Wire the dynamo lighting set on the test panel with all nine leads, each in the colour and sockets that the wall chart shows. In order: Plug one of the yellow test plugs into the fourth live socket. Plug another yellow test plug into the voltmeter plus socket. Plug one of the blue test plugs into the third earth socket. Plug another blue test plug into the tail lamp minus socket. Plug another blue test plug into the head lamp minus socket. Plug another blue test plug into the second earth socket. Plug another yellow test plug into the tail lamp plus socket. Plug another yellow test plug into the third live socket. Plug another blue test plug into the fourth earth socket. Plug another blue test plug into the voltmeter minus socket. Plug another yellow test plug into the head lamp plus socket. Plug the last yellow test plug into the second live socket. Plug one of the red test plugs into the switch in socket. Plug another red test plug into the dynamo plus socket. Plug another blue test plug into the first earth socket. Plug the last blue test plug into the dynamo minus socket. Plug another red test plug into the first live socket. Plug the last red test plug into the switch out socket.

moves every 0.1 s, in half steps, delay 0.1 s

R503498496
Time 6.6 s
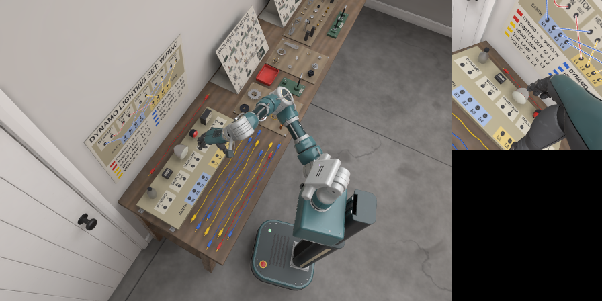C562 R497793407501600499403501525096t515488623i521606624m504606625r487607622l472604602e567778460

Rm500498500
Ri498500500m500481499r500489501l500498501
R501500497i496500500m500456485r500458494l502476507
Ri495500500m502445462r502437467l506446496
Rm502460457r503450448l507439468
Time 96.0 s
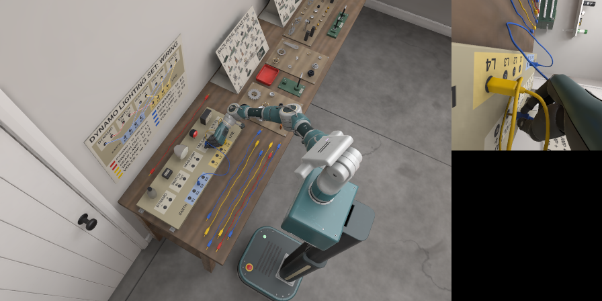C562 R486857449419557490506491401000t513537624i516557626m506545564r490543557l478542551e581787444

R500520504i507464480l501500499
R500522504
R498524505
R498522505
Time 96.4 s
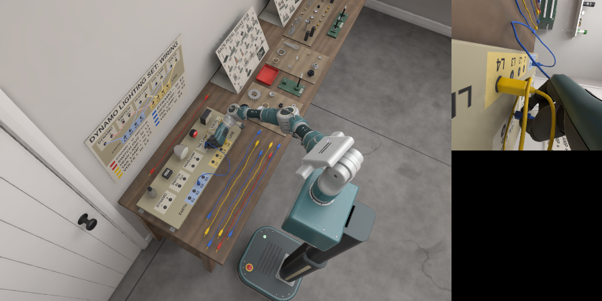C562 R486859450418557489506490401000t511539623i516558626m506546563r490543556l478542551e578788442

R501520506
R506520506
R505518504
hold
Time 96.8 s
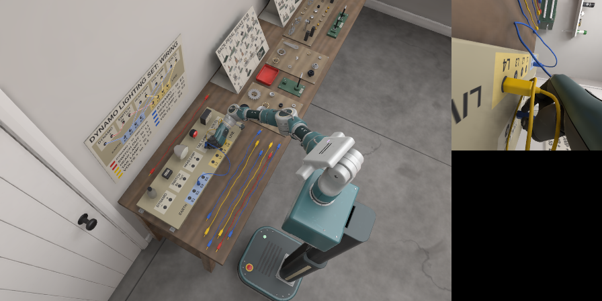C562 R487861450418556489506490401000t509540622i515560627m506546563r490543556l478542551e576789441

hold
hold
R502504499t509527487i507464482m500499501r500500501l500500501
R500500496t508512495i504480491m500499504r500500503l501498502
R501498497t506494501i501499498m500498508r500497509l501498504
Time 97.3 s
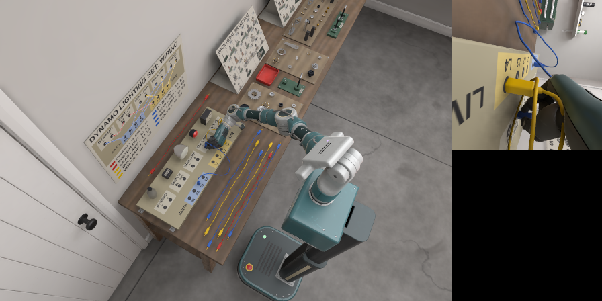C562 R486861450418557489506490401000t509540623i516560627m506545563r490543556l478542551e577789441

R503498498t505488502i499507499m500499509r500498506l500499505
R512486500503500498500t504487502i498508499l500499504
R523468501506496494500t501491501i498507499m500500503r500500502
R541444507515486482500t500497500i499502500m500500502l500500502
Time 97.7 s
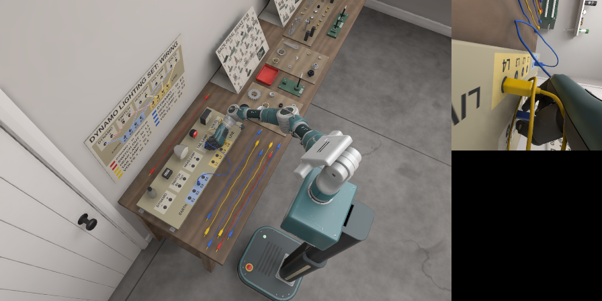C562 R487860450419558490506491401010t515529625i516565625m506544573r490541563l478539556e580788443

R555432513522478469500t500500499r500500502l500500502e532416549
R570434523529472461500t500501500r500500502
R580448529530470456500i500499500l500500502
R587462532530468456500
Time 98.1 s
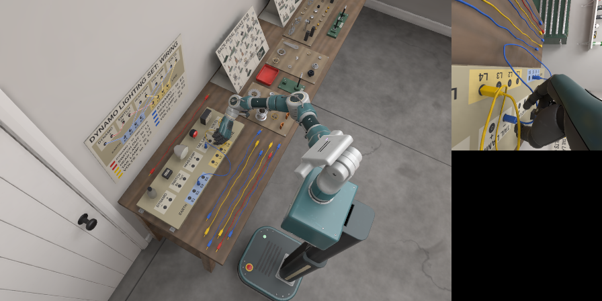C562 R498849453432573489518503402013t515527624i515567625m506543574r490541565l478539558e588773452

R589474533530468456500
R590484534531468453500l501500500
R590492534531470453500
R589500533532470455500
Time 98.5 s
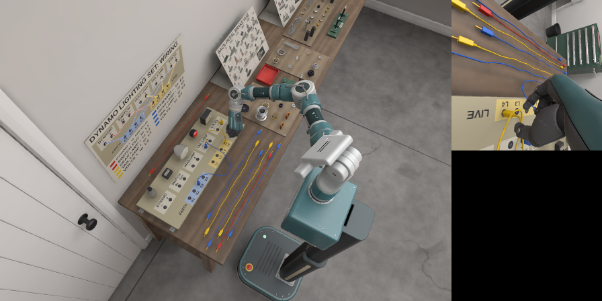C562 R517844461460591496543514411013t515527625i515567625m506543574r490540566l478539560e591761456

R591508532532468455500
R588518531532468455500
R585528528531468453500
R578540525531468453500
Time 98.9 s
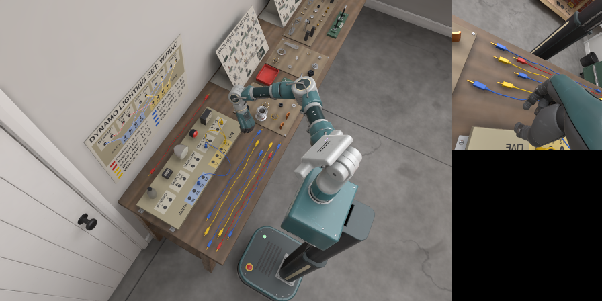C562 R537846468489599512565516426013t515527625i515567625m506543574r490540566l479539559e590757457

R571552520532468455500
R552560512529470458500e443532484
R534562504526476465500
R517550497519484476500
